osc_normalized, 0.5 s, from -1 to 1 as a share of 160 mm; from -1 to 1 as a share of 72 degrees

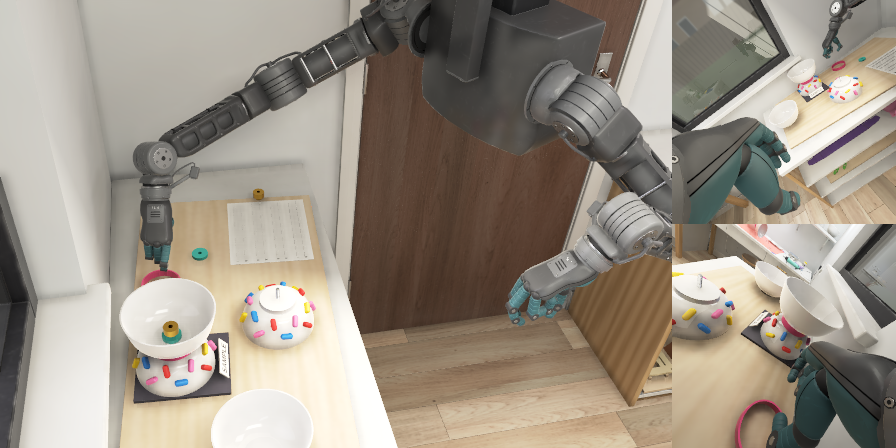R 672 -254 114, -1 -7 -100, 51 86 -6, 28, tips 16 17 107, 16 77 108, 6 43 74, -10 40 66. L 309 424 313, 0 0 -100, -91 42 0, 40, tips 15 -19 125, 23 -74 125, 6 -74 125, -10 -40 66. Base. Camera 1119 884 1183, -49 -60 -63, -80 60 4

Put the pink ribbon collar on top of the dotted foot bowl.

[0.085, -0.109, -0.222, 0.053, -0.005, -0.097, 0.41, 0.000, 0.000, 0.000, 0.000, 0.000, 0.000, 0.000, 0.000, 0.000, 0.000, 0.000, 0.000, 0.000, 0.000, 0.000, 0.000, 0.000, 0.000, 0.17, 0.000, 0.000, 0.000, 0.000, 0.000, 0.000, 0.000, 0.000, 0.000, 0.000, 0.000, 0.000, 0.000, 0.000, 0.000]
